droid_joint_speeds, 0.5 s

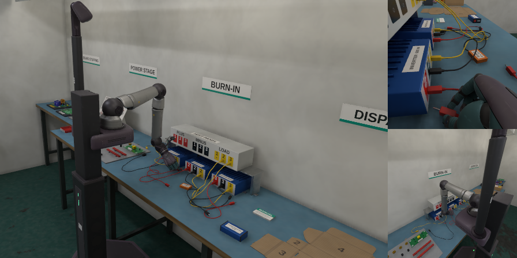R joints -8 79 4 98 86 -53 45, 492 -80 24, 53 -21 -82, -37 -93 0, 1, tips 15 36 125, 16 60 125, 6 44 74, -10 40 66, -22 39 60. Torso joints 856. Base. Camera -727 -1516 887, 65 70 -29, 74 -67 5

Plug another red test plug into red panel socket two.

[0.01, -0.10, 0.01, 0.07, 0.02, -0.01, -0.03, 1.00, 0.002, 0.017, -0.006, 0.003, -0.017, -0.006, 0.000, 0.000, -0.007, 0.000, 0.000, -0.008, 0.002, 0.000, -0.007, 0.000, 0.000, 0.000, 0.000]
